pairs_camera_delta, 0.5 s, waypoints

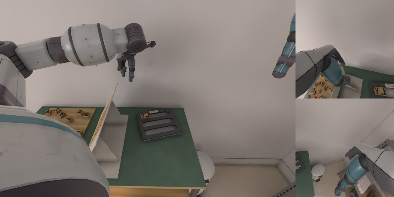R 325 -86 314, 0 80 60, 75 -40 53, 119, tips 21 -14 152, 30 130 154, 6 130 155. L -115 -123 747, -3 79 61, 65 48 -59, 29, tips 22 -24 153, 22 -92 155, 9 -54 93. Base. Camera 1494, 0 -80 -60

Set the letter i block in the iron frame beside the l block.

R: position x=+1 y=+0 z=+1 | L: position x=-51 y=-17 z=-10 rotation rx=-0.1 ry=-4.5 rz=-3.3 grip=+1 thumb thumb_x=+0 thumb_y=+0 thumb_z=+0 index index_x=+0 index_y=+1 index_z=+0 middle middle_x=+0 middle_y=+0 middle_z=+0 | base forward=+0 left=+0 turn_left=+0.0
